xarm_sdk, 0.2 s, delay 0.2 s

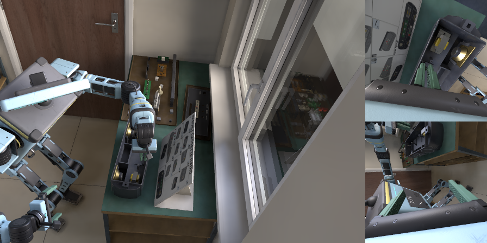R 397 -322 233, -6 85 -53, 36 -47 -80, 110. L 596 65 163, 0 1 -100, -90 -45 0, 8. Base. Camera 943 -758 1461, -15 65 -75, 92 36 13
right.set_servo_cartesian([397.0, -322.2, 233.3, -123.2, -16.3, 14.5])
right.set_gripper_position(850)
left.set_servo_cartesian([596.1, 64.6, 163.2, 179.9, 0.4, -63.5])
left.set_gripper_position(60)
base.move(0.0, 0.0, 0.0)

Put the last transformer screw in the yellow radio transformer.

right.set_servo_cartesian([396.9, -322.3, 233.3, -123.2, -16.3, 14.4])
left.set_servo_cartesian([597.9, -17.9, 149.0, 179.9, 0.3, -71.8])
left.set_gripper_position(0)
base.move(-0.1, 0.2, 0.0)
